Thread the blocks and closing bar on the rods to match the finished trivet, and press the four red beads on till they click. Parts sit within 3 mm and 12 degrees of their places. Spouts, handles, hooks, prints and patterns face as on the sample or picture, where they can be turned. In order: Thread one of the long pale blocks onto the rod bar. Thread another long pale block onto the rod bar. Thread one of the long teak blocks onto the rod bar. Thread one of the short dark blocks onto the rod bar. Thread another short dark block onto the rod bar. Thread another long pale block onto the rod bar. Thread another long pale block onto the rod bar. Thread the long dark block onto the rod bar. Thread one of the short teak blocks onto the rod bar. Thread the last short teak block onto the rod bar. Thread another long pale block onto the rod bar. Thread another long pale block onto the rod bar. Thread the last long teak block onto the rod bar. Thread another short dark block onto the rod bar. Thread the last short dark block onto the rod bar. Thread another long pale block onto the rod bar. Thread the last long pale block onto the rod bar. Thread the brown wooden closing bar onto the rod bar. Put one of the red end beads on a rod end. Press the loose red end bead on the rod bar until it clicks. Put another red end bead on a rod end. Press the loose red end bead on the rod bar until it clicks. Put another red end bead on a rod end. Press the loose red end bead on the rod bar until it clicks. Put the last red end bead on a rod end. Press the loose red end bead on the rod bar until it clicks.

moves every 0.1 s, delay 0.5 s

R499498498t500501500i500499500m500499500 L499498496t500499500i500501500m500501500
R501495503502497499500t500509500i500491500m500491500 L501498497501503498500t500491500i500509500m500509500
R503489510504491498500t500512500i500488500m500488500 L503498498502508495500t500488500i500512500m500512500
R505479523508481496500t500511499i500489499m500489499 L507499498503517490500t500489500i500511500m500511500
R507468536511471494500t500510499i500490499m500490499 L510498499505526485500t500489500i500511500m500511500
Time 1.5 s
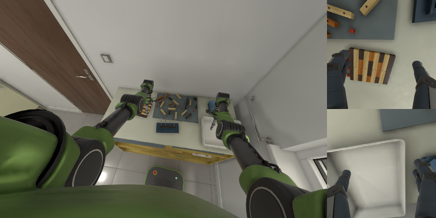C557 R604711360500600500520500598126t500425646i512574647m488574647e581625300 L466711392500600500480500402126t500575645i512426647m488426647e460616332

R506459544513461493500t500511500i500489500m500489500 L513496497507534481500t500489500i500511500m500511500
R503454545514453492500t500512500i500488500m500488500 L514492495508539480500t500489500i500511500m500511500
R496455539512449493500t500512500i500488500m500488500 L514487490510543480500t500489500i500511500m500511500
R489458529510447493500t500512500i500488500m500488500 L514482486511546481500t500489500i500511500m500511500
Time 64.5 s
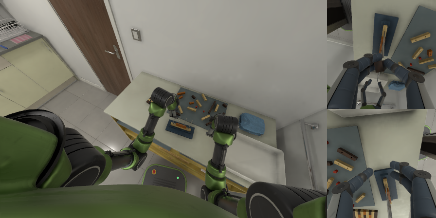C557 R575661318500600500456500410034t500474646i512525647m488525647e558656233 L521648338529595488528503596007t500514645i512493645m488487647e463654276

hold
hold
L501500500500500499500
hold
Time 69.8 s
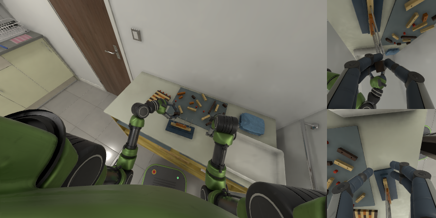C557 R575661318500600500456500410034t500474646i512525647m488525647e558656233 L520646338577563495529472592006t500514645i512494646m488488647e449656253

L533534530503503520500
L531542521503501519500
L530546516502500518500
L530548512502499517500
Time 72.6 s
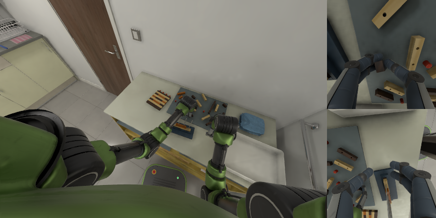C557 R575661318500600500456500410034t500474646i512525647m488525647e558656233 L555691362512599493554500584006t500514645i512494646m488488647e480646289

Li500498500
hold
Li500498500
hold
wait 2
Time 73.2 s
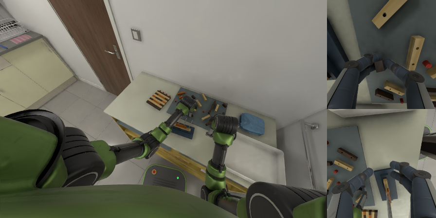C557 R575661318500600500456500410034t500474646i512525647m488525647e558656233 L555691362512599493554500584007t500514645i512493646m488488647e480646288

hold
Li500498500
hold
hold
Li500498500
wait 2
Li500498500
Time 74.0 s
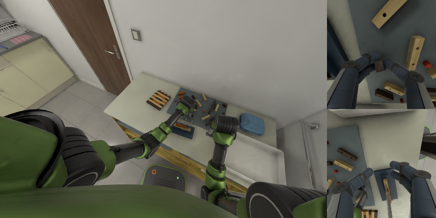C557 R575661318500600500456500410034t500474646i512525647m488525647e558656233 L555691362512599493554500584009t500514645i512489646m488488647e480646288

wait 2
L499501499501500501500
L499502499501500502500
L499503499501500503500
L498502499501500504500
L497501500501500505500
L497500500501500505500
L497500500501500504500
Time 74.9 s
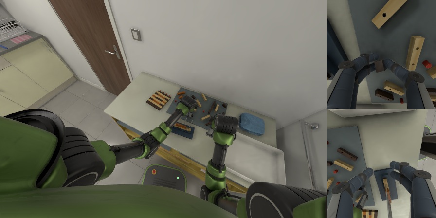C557 R575661318500600500456500410034t500474646i512525647m488525647e558656233 L555691362511599493554499584010t500514645i512486646m488488647e480646288

L496501500
hold
hold
hold
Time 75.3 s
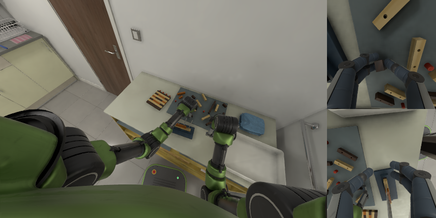C557 R575661318500600500456500410034t500474646i512525647m488525647e558656233 L554692362506600494554501584010t500514645i512486646m488488647e481645289

hold
hold
Lt500498499i500499500m500503499
Lt500499500m500501500
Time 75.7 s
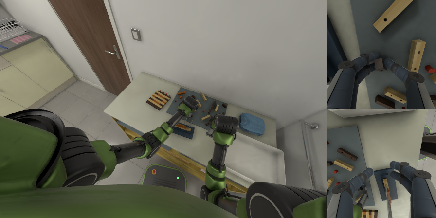C557 R575661318500600500456500410034t500474646i512525647m488525647e558656233 L553692363504600495553502584010t500514645i512486646m488488647e482645289

Lt500501500m500499500
Lt500502500i500498500m500498500
Lt500504500i500497500m500497500
Lt500505500i500496500m500496500
Lt500512500i500488500m500487500
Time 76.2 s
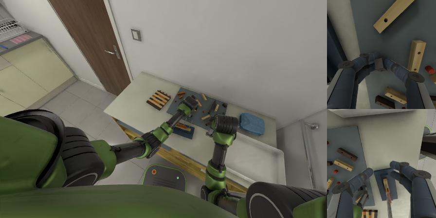C557 R575661318500600500456500410034t500474646i512525647m488525647e558656233 L553692363504600495553502584011t500514645i512485646m488488647e482645289

Li500491500
hold
hold
Li500499501
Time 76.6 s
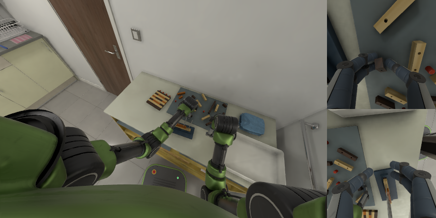C557 R575661318500600500456500410034t500474646i512525647m488525647e558656233 L553692363504600495553502584018t500518645i512482646m488484647e482645289

hold
hold
L499499498502486502500t500496500i500505500m500506500
L499500498504474503500i500506500
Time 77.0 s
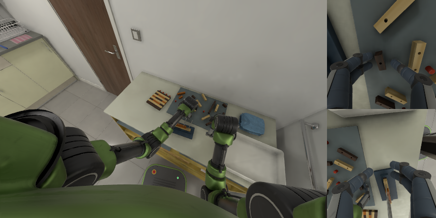C557 R575661318500600500456500410034t500474646i512525647m488525647e558656233 L553692363504600495553502584038t500528645i512474646m488473647e482645289

L500499497504472503500t500496501i500506500m500506500
L500498498503479503500t500496501i500506500m500506500
L500499498502488502500t500495500i500506500m500506500
L499501499t500494500i500506500m500506500
Lt500494500i500506500m500506500
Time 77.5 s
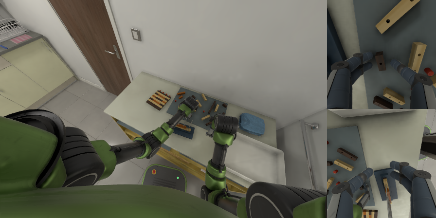C557 R575661318500600500456500410034t500474646i512525647m488525647e558656233 L553692362503600496546502589034t500526645i512475647m488475647e482645288

Lt500494500i500506500m500506500
Lt500494500i500506500m500506500
Lt500498499i500501499m500502499
Lt500496498i500503498m500503498
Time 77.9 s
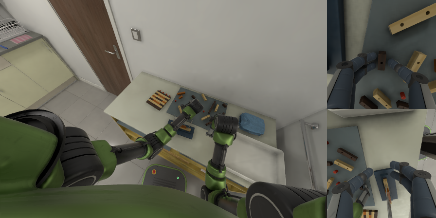C557 R575661318500600500456500410034t500474646i512525647m488525647e558656233 L553693362500600500523500597020t500520646i512483647m488483647e485644287

Lt500494497i500504498m500504498
hold
hold
hold
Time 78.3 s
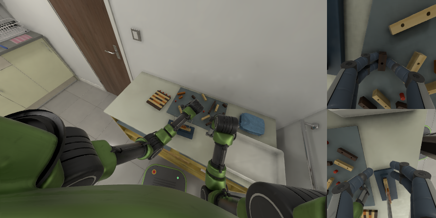C557 R575661318500600500456500410034t500474646i512525647m488525647e558656233 L553693362500600500523500597012t500516646i512487647m488487648e485644287

L499498499
L499489499
L498476499
L494458496
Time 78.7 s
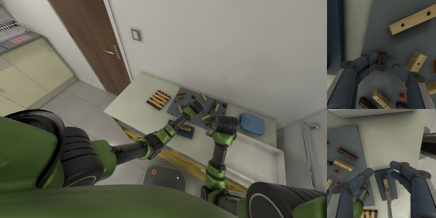C557 R575661318500600500456500410034t500474646i512525647m488525647e558656233 L553693362500600500523500597011t500515645i512487647m488487647e485644287

L488445492500501500500
L479438487499502500500
L471438482499503500500
L466440478499504500500
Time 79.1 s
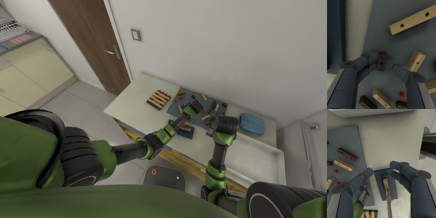C557 R575661318500600500456500410034t500474646i512525647m488525647e558656233 L553689362500600500523500597011t500515645i512487647m488487647e485644287

L463441475499504500500
L460444472500504501500
L458449469500504501500
L455460464500504501500
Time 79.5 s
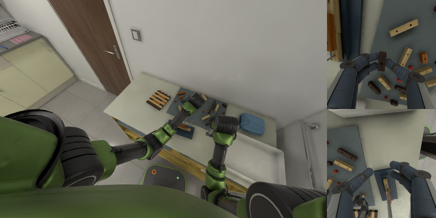C557 R575661318500600500456500410034t500474646i512525647m488525647e558656233 L547669358500600500525500597011t500515645i512487647m488487647e483645287

L454472461499504501500
L460488466499504501500
L470501474
L482506485
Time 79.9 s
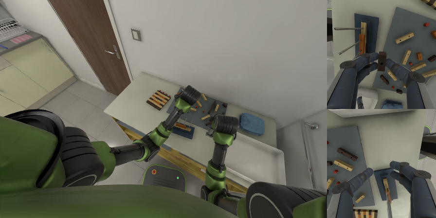C557 R575661318500600500456500410034t500474646i512525647m488525647e558656233 L534649349501600501529499596011t500515645i512487647m488487647e480647285

hold
hold
hold
hold
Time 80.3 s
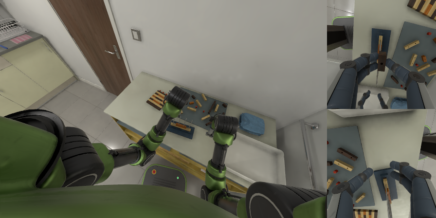C557 R575661318500600500456500410034t500474646i512525647m488525647e558656233 L520643337500600501534499594011t500515645i512487647m488487647e473651279

hold
L500500500t500496499i500505498m500505498
L500501502499501500500
L501501504
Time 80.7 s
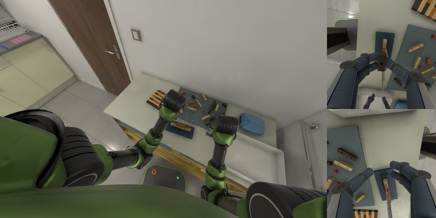C557 R575661318500600500456500410034t500474646i512525647m488525647e558656233 L518644336500600500534500594011t500515645i512487647m488487647e471652277

L501501505
L501501505499501500500
L500501504
L500501504499500501500
L500500503499500501500
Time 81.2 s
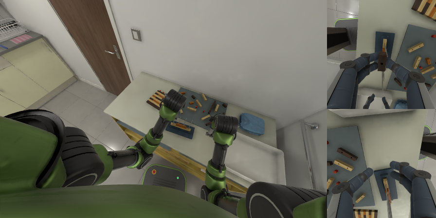C557 R575661318500600500456500410034t500474646i512525647m488525647e558656233 L519644336500600499534501594012t500516646i512487647m488487647e471651278

L500501502
L500502500
L500503499
L499503499
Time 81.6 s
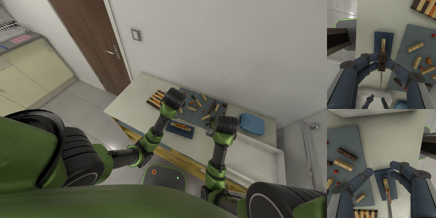C557 R575661318500600500456500410034t500474646i512525647m488525647e558656233 L519645338500600498535502594012t500516646i512487646m488487647e472651279

L499503499
L499504499
L500505499
L500505499
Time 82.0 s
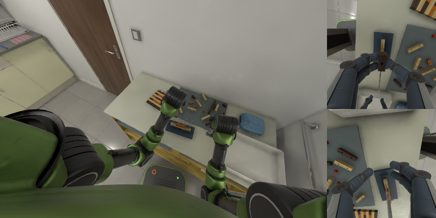C557 R575661318500600500456500410034t500474646i512525647m488525647e558656233 L519646339499600497535503594012t500516646i512487646m488487647e472651280

hold
hold
hold
L498508499499500495500
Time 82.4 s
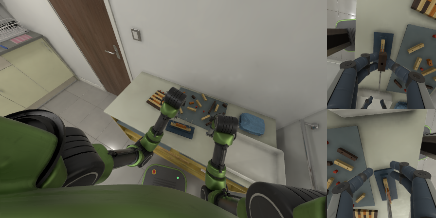C557 R575661318500600500456500410034t500474646i512525647m488525647e558656233 L519647339499600497535503594012t500516646i512487646m488487647e471651279

L497517499498500489500
L496526500496500483500
L495530500494500479500
L495532500492500476500
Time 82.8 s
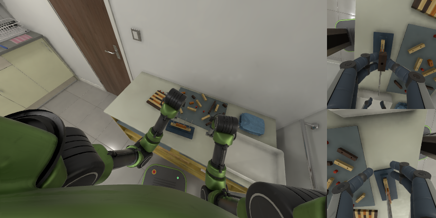C557 R575661318500600500456500410034t500474646i512525647m488525647e558656233 L520648339499600497535503594012t500516646i512487646m488487647e471651279

L496533500491499476500
L496533500491499476500
L496533500491499477500
L497529500493500481500
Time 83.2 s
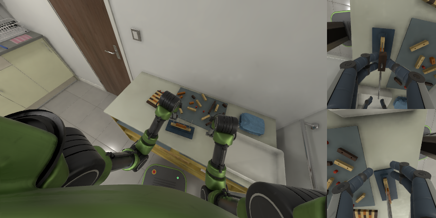C557 R575661318500600500456500410034t500474646i512525647m488525647e558656233 L519656339516598493536501593011t500516646i512487646m488487647e463654273

L498524499496500487500i500503499
L499514499498500493500
hold
hold
